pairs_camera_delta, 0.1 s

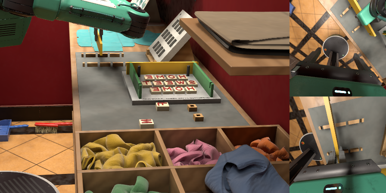R -202 -254 2050, -4 93 37, 98 -2 17, 9. L -373 -399 1939, -4 93 36, 73 27 -62, 110. Base. Camera 636, 4 -93 -37

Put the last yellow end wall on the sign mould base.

R: position x=+26 y=-4 z=-34 rotation rx=+0.2 ry=-6.5 rz=-2.5 grip=-9 | L: position x=+0 y=+0 z=+0 rotation rx=+0.1 ry=+0.0 rz=+0.0 | base forward=+0 left=+0 turn_left=+0.0
